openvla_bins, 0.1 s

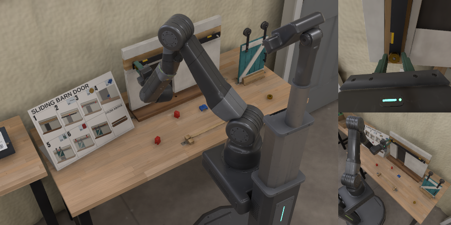R -142 -207 1916, -51 -56 65, 19 67 72, 35. Base. Camera 1430, -4 -74 -67

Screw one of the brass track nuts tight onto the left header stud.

128 128 128 140 141 113 45 128 128 128
